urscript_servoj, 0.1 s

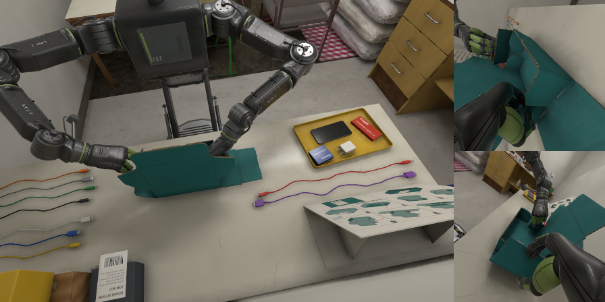R joints 111 52 -123 94 -34 51 108, 471 -179 116, 1 13 -99, 6 99 13, 42, tips 15 18 124, 24 76 125, 6 75 125, -9 40 66, -22 39 60. L joints 76 49 -91 108 70 -33 -37, 512 98 37, 54 -1 -84, 0 100 -1, 0, tips 18 -43 103, 19 -57 108, 6 -45 62, -10 -43 56, -22 -41 51. Torso joints 353. Base. Camera 870 105 755, -52 5 -85, 17 98 -5
servoj([1.9335, 0.9100, -2.1411, 1.6340, -0.5900, 0.8865, 1.8844]) # right
rq_move(143) # right
set_thumb([0.015, 0.018, 0.124]) # right
set_index([0.024, 0.076, 0.125]) # right
set_middle([0.006, 0.075, 0.125]) # right
set_ring([-0.009, 0.040, 0.066]) # right
set_little([-0.022, 0.039, 0.060]) # right
servoj([1.3218, 0.8539, -1.5917, 1.8787, 1.2278, -0.5836, -0.6522]) # left
rq_move(255) # left
set_thumb([0.018, -0.043, 0.103]) # left
set_index([0.019, -0.057, 0.108]) # left
set_middle([0.006, -0.045, 0.062]) # left
set_ring([-0.010, -0.043, 0.056]) # left
set_little([-0.022, -0.041, 0.051]) # left
set_torso([0.353])
set_base([0.000, 0.000, 0.0000])

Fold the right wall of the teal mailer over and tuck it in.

servoj([1.9420, 0.8415, -2.1602, 1.6506, -0.5713, 0.8181, 1.9200]) # right
rq_move(142) # right
set_thumb([0.015, 0.019, 0.124]) # right
set_index([0.024, 0.075, 0.125]) # right
set_middle([0.006, 0.076, 0.125]) # right
set_little([-0.021, 0.040, 0.059]) # right
servoj([1.3087, 0.8458, -1.6026, 1.8607, 1.2291, -0.5780, -0.6628]) # left
rq_move(254) # left
set_thumb([0.021, -0.060, 0.093]) # left
set_index([0.023, -0.038, 0.095]) # left
set_middle([0.006, -0.044, 0.063]) # left
set_little([-0.021, -0.041, 0.052]) # left
set_base([0.000, 0.000, 0.0002])
